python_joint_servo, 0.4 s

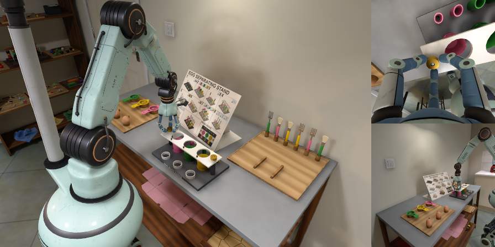R joints -18 26 117 -3 32 160, 405 130 935, 0 0 -100, -77 -64 0, 30, tips 0 -23 146, 21 10 146, -18 14 146. Torso joints 309. Base. Camera -199 -613 1596, 58 60 -55, 71 -70 -2
arm.servo_j([-0.306, 0.447, 2.050, -0.053, 0.560, 2.798])
arm.gripper.move(0.030)
arm.move_thumb(0.000, -0.023, 0.146)
arm.move_index(0.021, 0.010, 0.146)
arm.move_middle(-0.018, 0.014, 0.146)
torso.move(0.309)
base.move(0.000, 0.000, 0.000)

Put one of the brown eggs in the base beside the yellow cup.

arm.servo_j([-0.306, 0.447, 2.050, -0.054, 0.560, 2.704])
arm.gripper.move(0.032)
arm.move_thumb(0.000, -0.024, 0.146)
arm.move_index(0.021, 0.012, 0.146)
arm.move_middle(-0.020, 0.013, 0.146)
